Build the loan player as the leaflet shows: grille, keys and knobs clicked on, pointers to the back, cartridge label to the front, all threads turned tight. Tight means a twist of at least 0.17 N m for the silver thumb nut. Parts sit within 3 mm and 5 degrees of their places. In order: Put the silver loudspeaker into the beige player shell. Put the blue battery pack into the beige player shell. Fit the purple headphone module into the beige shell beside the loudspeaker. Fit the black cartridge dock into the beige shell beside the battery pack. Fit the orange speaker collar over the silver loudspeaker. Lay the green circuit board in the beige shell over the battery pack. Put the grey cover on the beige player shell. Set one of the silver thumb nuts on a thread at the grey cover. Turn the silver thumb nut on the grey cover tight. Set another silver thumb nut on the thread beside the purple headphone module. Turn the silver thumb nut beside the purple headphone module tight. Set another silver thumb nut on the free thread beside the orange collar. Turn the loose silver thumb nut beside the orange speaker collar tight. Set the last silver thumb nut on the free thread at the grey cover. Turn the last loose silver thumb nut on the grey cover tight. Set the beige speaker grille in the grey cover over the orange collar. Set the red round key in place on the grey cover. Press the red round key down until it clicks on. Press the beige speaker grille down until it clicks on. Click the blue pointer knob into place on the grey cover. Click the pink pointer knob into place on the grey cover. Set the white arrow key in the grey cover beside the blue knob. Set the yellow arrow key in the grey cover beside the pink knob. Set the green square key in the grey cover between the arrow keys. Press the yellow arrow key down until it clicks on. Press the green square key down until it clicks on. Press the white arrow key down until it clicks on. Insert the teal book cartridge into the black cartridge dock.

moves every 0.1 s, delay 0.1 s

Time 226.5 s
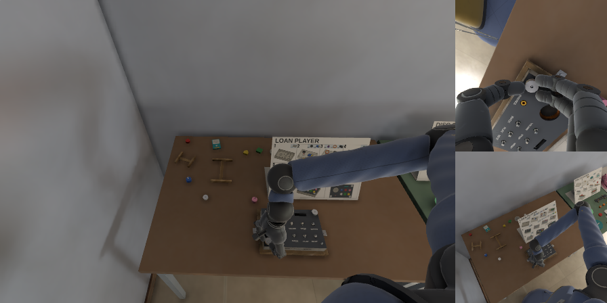C548 R536715328498600502456498590019t500477657i515517660m485520661e641602344

R498489499e500486506
R499487498m500501499e501484506
R499481499e500478509
R499478499e499475511
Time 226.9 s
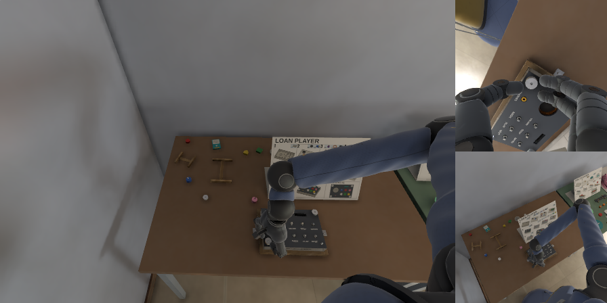C548 R536712328498600502456498590026t500475658i515524660m485523661e640597347

R499484499e500481507
hold
hold
hold
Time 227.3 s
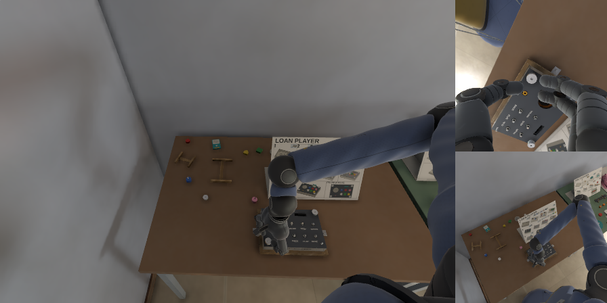C548 R537706328498600502456498590026t500475658i515524660m485524660e639590351

R496494502500496500500t500496500i500503499m500503500
R491489506500491500500e493485510
R482488513500484500500t500497500i500503500e481479520
R473489521500478499500e474484524
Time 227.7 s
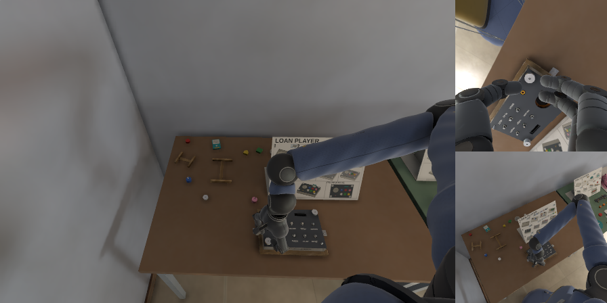C548 R535704330498600502450498587030t500473658i515526660m485526660e637588353

R463490530500470499500e467490525
R455491537500463500500e461492525
R449494541500459500500e456493526
R448497542500457500500e453492525
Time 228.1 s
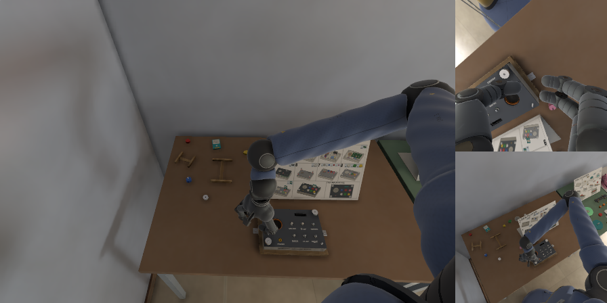C548 R524701339499600502424498564032t500472658i515527660m485527660e622583365

R448500542500457500500e453494522
R448502543501457501500e455496518
R448505542501457501500e454495517
R449507542501457501500
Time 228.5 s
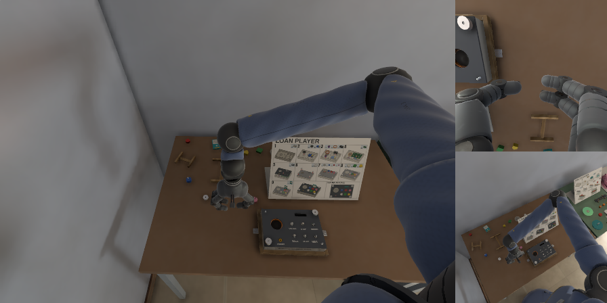C548 R499701360499600501400499499033t500472658i515527660m485527660e601580375

R451513541501458501500
R454519538501459500500
R463525530501464500500e457504507
R474527520501470501500
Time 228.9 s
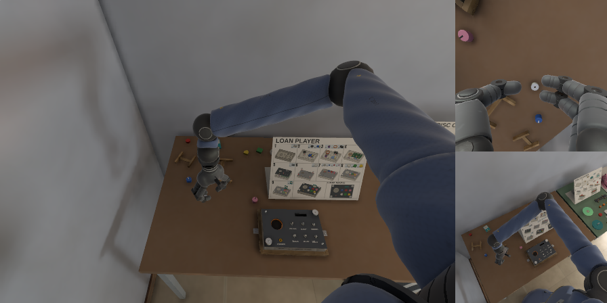C548 R479707377500600500419500441033t500472658i515527660m485527660e579579381

R487524511501479501500
R496517503501487501500
R500509500501493501500
hold
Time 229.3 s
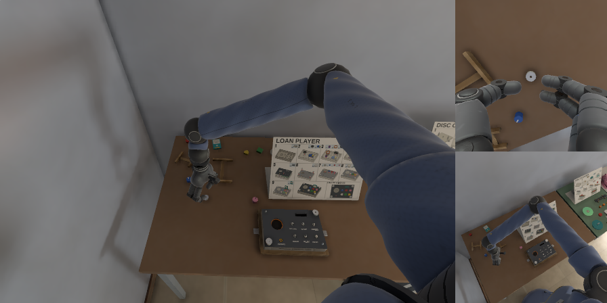C548 R472717383500600500443500418033t500472658i515527660m485527660e570582381

hold
R499503498501493500500
R499506498501486500500
R499508498500482500500
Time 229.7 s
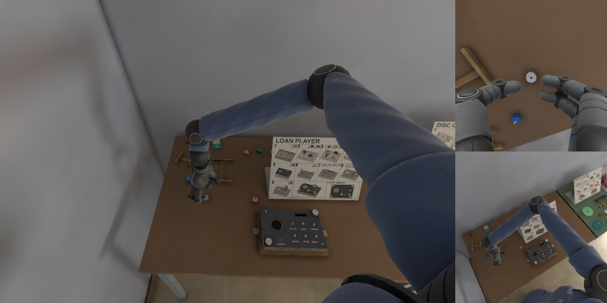C548 R471718383499600501448500415033t500472658i515527660m485527660e569582381

R499508499500483500500
R500511499500489500500
R500514499
R500514499
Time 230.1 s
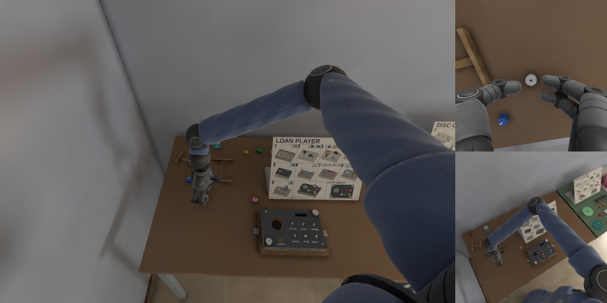C548 R471723383499600501468501405033t500472658i515527660m485527660e567583381

R499511499e497505499
R499508499e497504499
R500505499
R500502498
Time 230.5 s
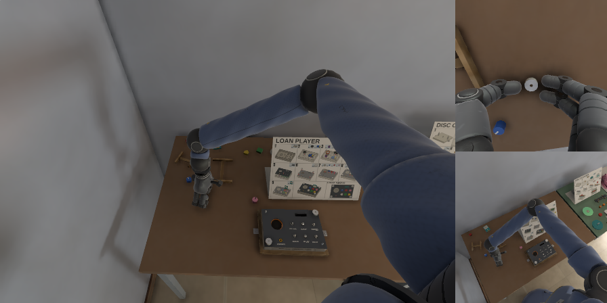C548 R471728383499600501469500405033t500472658i515527660m485527660e566586381

hold
hold
hold
Rt500507500i500495500m500495500
hold
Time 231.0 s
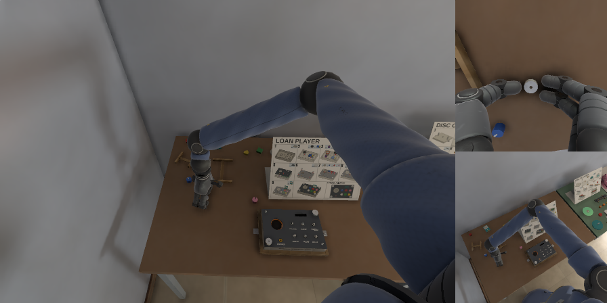C548 R471729383499600501469501405033t500472658i515527660m485527660e566587381

Ri500495500m500495500
Ri500495500m500495500
Rt500502500i500495500m500495500
Ri500495500m500495500
